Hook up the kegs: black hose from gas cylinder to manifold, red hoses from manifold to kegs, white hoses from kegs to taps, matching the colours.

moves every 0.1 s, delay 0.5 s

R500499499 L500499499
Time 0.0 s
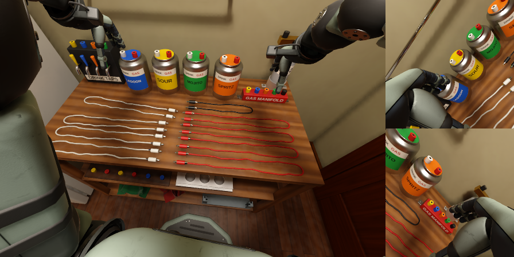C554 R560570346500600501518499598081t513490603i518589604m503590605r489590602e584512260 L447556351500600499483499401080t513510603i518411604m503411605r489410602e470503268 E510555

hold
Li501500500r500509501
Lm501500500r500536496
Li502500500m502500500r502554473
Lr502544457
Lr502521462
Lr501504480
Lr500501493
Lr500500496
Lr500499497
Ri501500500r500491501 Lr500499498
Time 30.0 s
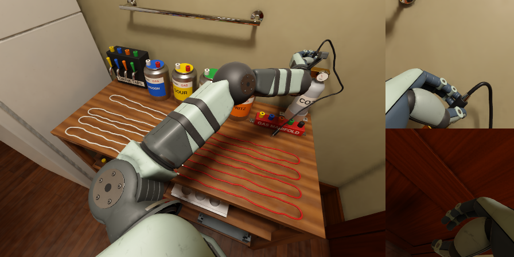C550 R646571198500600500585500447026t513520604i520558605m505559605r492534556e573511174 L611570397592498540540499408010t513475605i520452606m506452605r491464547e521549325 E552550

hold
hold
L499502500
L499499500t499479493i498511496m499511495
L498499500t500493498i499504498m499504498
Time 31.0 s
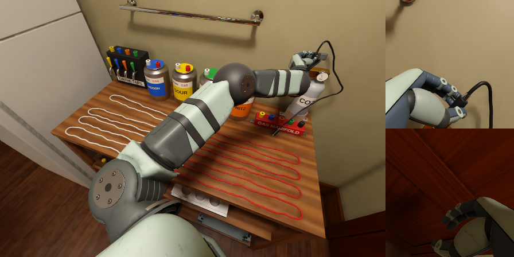C550 R646571198500600500585500447026t513520604i520558605m505559605r492534556e573511174 L611571397592499540540499408010t513475605i521452606m506452605r491464547e521549325 E552550

Lt500505499i499492499m500493499r500501502
Lt499505499m500493499r500501504
Lt499502500i500495500r500500505
Lt499499500r500501505
Lr500501504
L498498499500500501500r500501504
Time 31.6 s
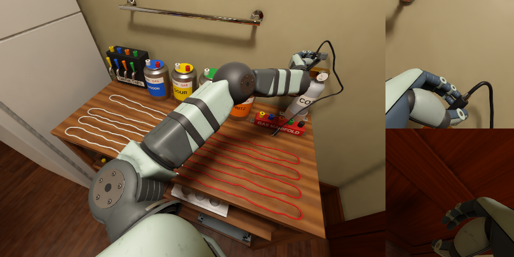C550 R646571198500600500585500447026t513520604i520558605m505559605r492534556e573511174 L611571397592499540540499408017t514478605i520449606m506449606r491464547e520549325 E552550

L499494497499501505500t500499500
L499490496498501509500
L498492497498500507500
hold
hold
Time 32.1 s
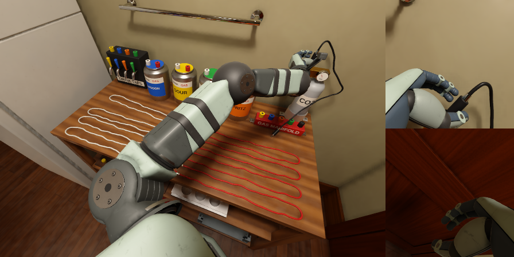C550 R646571198500600500585500447026t513520604i520558605m505559605r492534556e573511174 L611571397592499540540499408025t513480605i520442606m506443605r492466553e520549325 E552550

L499499500
hold
hold
hold
L499499499
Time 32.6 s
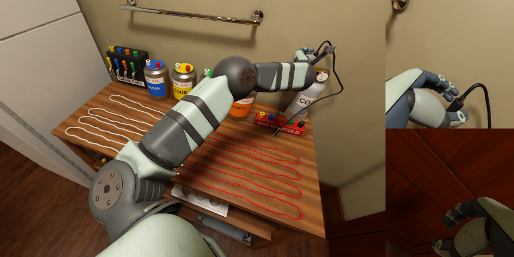C550 R646571198500600500585500447026t513520604i520558605m505559605r492534556e573511174 L611569396591509539540500408024t513479605i520442606m506442605r492466555e520545324 E552550

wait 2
L498499500
hold
L498496500t500499500i500501500m499501501
L498490500
L499486500
